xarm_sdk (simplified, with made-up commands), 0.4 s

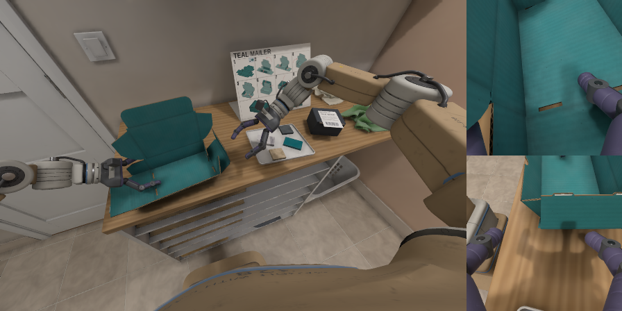R 445 -154 108, -15 79 -60, 99 16 -5, 87, tips 0 -52 146, 0 52 147. L 482 153 30, 21 -82 -54, -95 -4 -32, 73, tips 0 44 146, 0 -46 147. Base. Camera 98 -23 481, 63 -18 -76, -28 -96 0
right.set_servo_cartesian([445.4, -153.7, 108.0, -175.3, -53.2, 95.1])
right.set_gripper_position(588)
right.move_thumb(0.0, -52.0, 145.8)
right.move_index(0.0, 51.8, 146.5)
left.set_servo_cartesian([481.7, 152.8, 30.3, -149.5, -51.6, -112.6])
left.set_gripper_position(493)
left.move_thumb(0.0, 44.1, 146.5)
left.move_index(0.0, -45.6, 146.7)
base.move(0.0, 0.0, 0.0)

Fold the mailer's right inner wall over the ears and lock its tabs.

right.set_servo_cartesian([443.2, -159.2, 39.2, -173.3, -56.0, 94.5])
right.set_gripper_position(587)
right.move_thumb(0.0, -52.9, 145.6)
right.move_index(0.0, 51.5, 146.5)
left.set_servo_cartesian([479.7, 154.5, 18.3, -148.1, -49.6, -114.0])
left.set_gripper_position(395)
left.move_thumb(0.0, 43.2, 147.0)
left.move_index(0.0, -22.6, 143.7)
base.move(-0.1, 0.0, 0.0)
